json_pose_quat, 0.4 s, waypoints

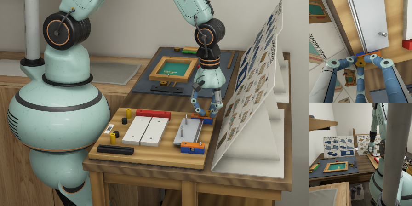R 287 -358 62, 0 -1 -100, 2 100 -1, 20, tips 0 -17 146, 17 8 146, -15 9 146. Base. Camera -561 -1524 766, 44 79 -42, 86 -50 -3
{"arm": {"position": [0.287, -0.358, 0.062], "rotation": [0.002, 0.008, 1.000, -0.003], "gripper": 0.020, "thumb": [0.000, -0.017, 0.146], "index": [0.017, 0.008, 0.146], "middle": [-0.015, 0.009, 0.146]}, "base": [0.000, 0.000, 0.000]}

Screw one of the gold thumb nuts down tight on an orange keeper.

{"arm": {"position": [0.288, -0.358, 0.061], "rotation": [0.000, 0.463, 0.886, -0.004], "gripper": 0.004, "thumb": [0.000, 0.005, 0.134], "index": [-0.012, -0.006, 0.127], "middle": [0.011, -0.007, 0.127]}}
